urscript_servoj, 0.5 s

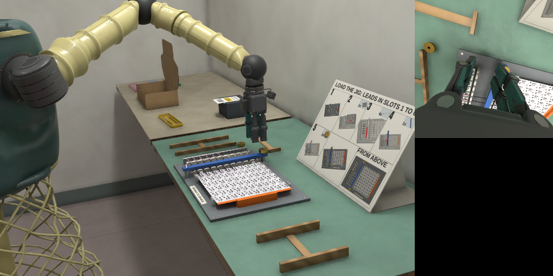R joints 109 -14 -63 106 -104 64 128, 635 -565 97, 0 -1 -100, -53 -85 0, 43. Torso joints 603. Base. Camera -597 -1501 642, 68 65 -33, 67 -74 -7
servoj([1.9106, -0.2378, -1.1067, 1.8482, -1.8109, 1.1235, 2.2267])
rq_move(156)
set_torso([0.603])
set_base([0.000, 0.000, 0.0000])

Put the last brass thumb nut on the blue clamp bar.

servoj([1.9933, -0.2929, -0.9916, 1.8443, -1.8887, 1.0545, 1.3464])
rq_move(147)
set_base([0.000, 0.000, -0.0003])
